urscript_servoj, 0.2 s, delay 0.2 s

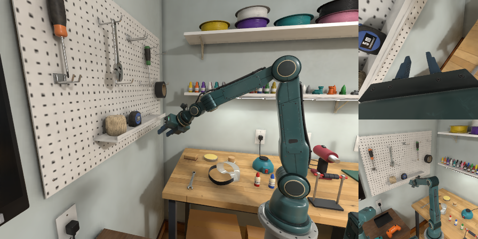R joints 11 5 117 10 4 -144, 495 -148 293, 74 -32 -58, -61 -69 -39, 40. Camera 260 576 509, 21 -96 -20, -98 -22 1
servoj([0.1978, 0.0890, 2.0448, 0.1729, 0.0700, -2.5204])
rq_move(162)

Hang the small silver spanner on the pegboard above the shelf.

servoj([0.2648, 0.1802, 2.0257, 0.2074, 0.2675, -2.4227])
